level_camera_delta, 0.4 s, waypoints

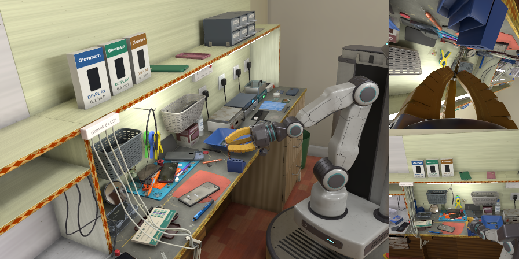R 77 574 1150, -98 19 -5, 14 50 -86, 8. Camera 682, -3 40 92, 100 8 0

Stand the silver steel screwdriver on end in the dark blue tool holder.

R500500500499500499529
